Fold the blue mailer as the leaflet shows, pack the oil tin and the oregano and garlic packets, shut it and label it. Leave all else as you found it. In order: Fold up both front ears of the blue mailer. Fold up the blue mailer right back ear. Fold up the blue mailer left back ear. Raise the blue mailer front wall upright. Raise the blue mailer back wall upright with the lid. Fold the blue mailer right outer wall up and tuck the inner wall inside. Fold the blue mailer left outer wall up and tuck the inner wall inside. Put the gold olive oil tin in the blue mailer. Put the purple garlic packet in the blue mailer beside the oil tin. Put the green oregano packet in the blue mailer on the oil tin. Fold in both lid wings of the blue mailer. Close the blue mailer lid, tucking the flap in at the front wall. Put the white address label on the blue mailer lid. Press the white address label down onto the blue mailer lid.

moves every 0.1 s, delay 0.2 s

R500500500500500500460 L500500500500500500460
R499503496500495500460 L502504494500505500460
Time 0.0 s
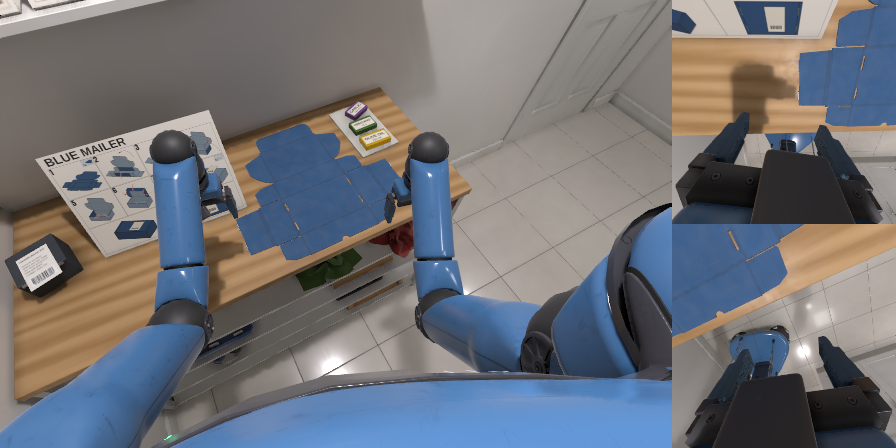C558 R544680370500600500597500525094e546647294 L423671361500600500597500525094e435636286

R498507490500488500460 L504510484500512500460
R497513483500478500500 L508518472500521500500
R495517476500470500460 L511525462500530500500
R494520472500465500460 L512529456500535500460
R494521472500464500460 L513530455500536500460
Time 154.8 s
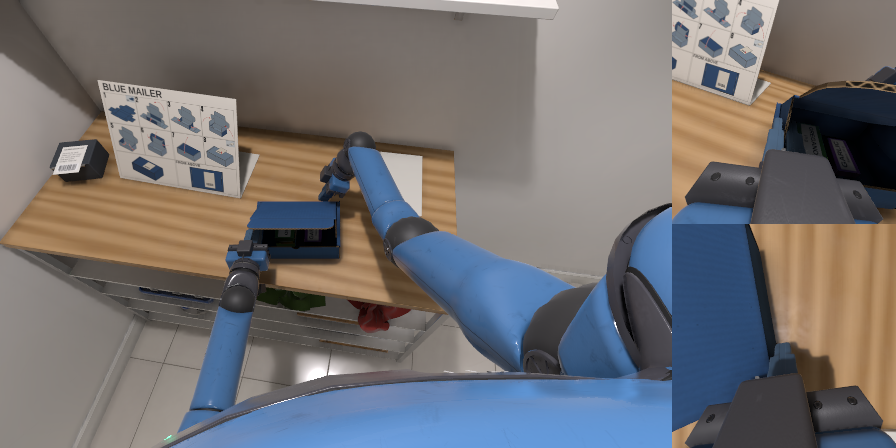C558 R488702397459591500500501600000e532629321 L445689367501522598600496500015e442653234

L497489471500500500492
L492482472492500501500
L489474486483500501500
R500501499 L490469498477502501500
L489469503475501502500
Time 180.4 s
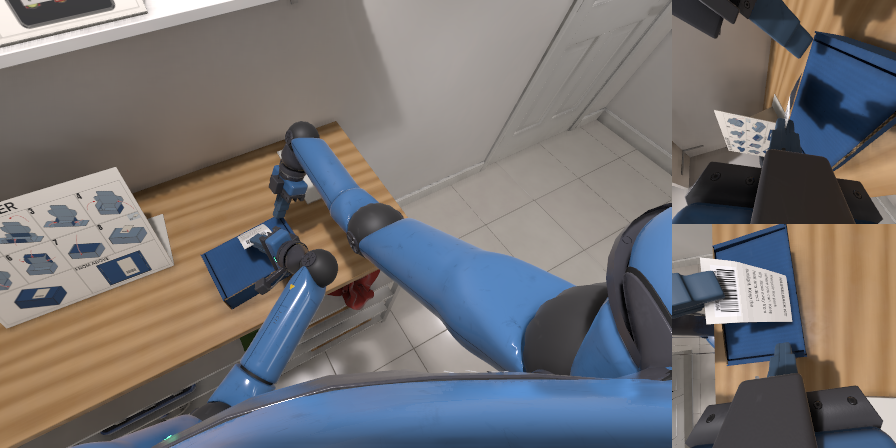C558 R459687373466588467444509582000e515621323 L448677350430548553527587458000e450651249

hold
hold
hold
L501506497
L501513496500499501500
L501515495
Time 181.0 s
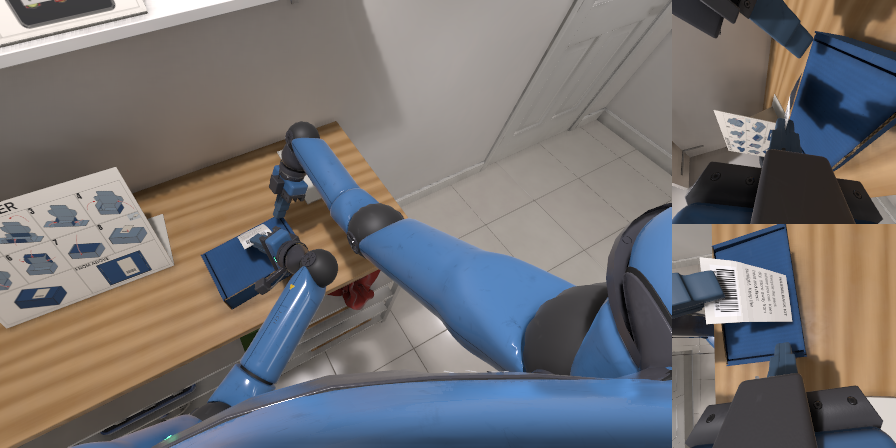C558 R459687373466588467444509582000e515621323 L449677350430548553527587458000e450651249

R498500498 L503513495
R488501490500499500500 L504515493
R476502481 L505517492
R470504476 L504517492
R469507476 L504515494
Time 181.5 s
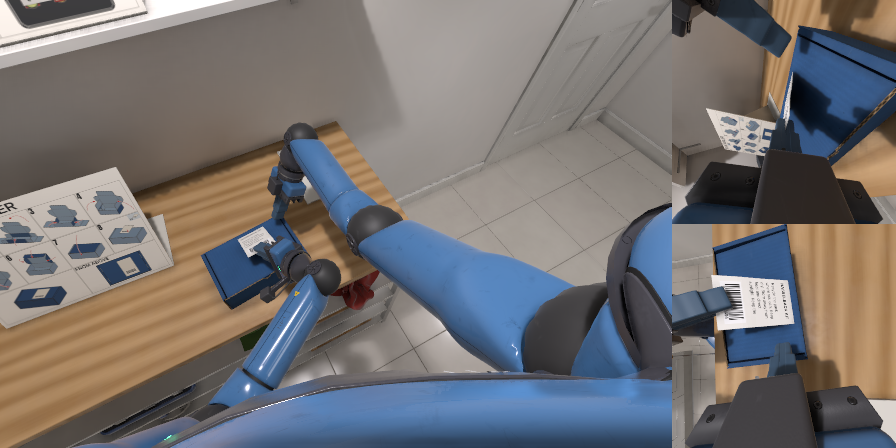C558 R457687371466588466443510582000e514622322 L450684347429547553527587458000e450651248

R475509481 L503513496
R484509487 L502510497
R492506494500500501500 L501506499
hold
hold
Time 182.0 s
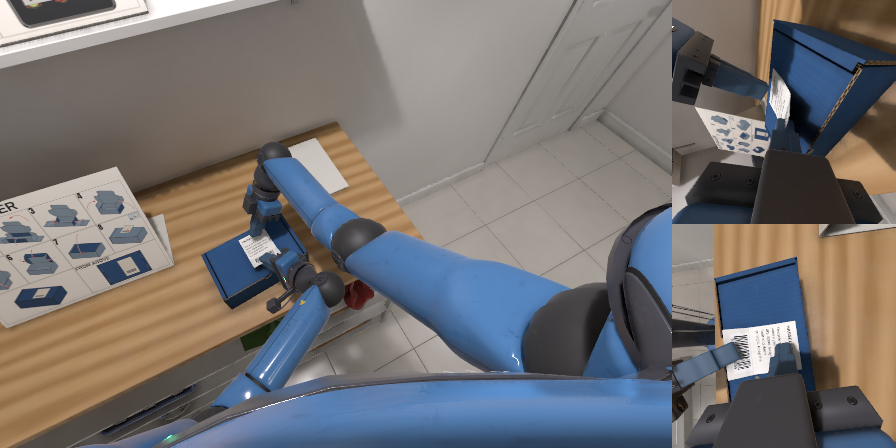C558 R443691361467588466443510582000e508623317 L452692344429547553527587459000e451651247

hold
R501502498 L501499499
R502505498 L502499498
R502508499500500499500
R501509500 L501500499500500500516
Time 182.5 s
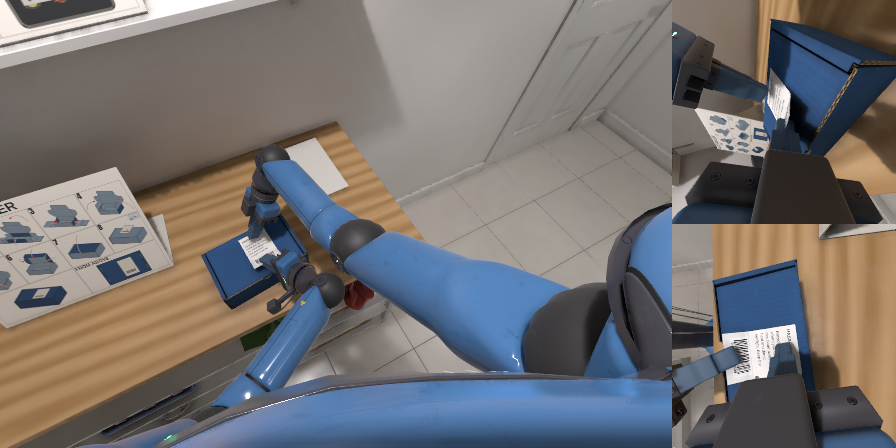C558 R443692360466588466443509582000e508623316 L452693344429547553527587458000e450651247

R500505500 L501499500
L500498500
L499496502
L498495503
L498494503
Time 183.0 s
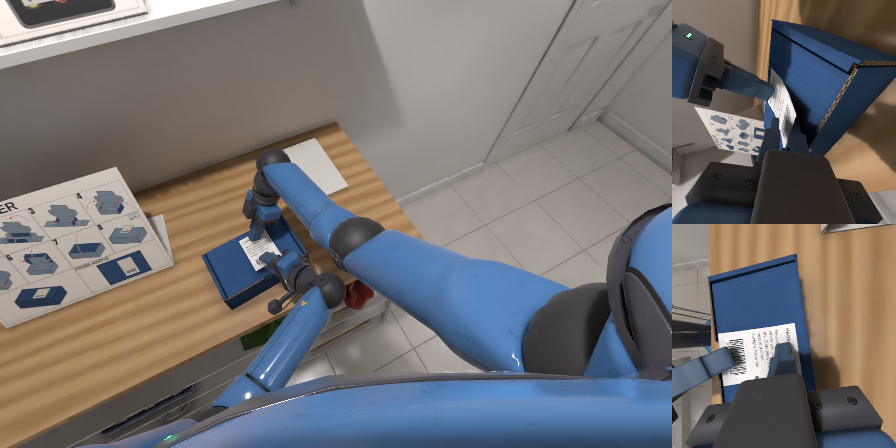C558 R443695361466588467443509582000e507622318 L452692344429547553527587459016e450651248

L499493501
L500494499
L502496497
L504498494
L506499491
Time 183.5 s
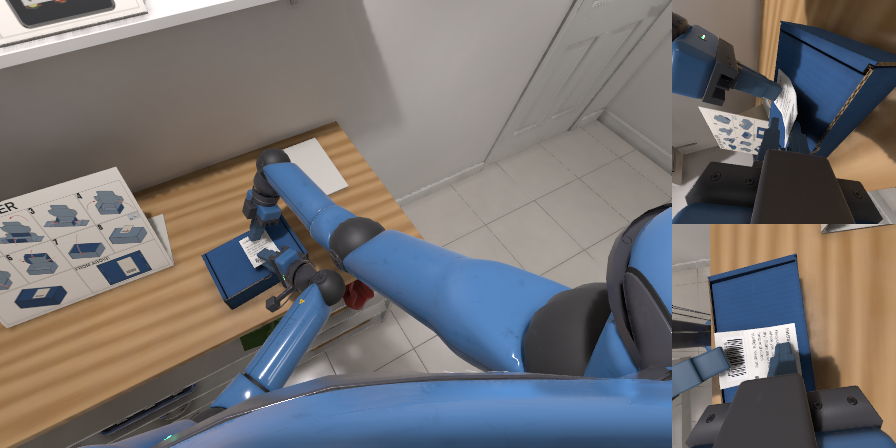C558 R443695361466588467443509582000e507622317 L452689344429547553527587458016e450652247

L508500488
R500503500 L509500487
R500497500 L510498485
R501492498 L508496483500500500534
R508492486 L496493478
